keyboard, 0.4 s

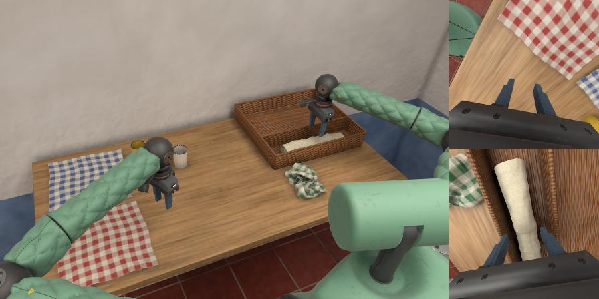R 421 903 1275, 0 100 0, -39 0 92, 63. L -168 895 833, 0 100 0, -76 0 65, 40. Base. Camera 1019, 2 63 78, 100 -4 0

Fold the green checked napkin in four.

R> a25 r17 s38
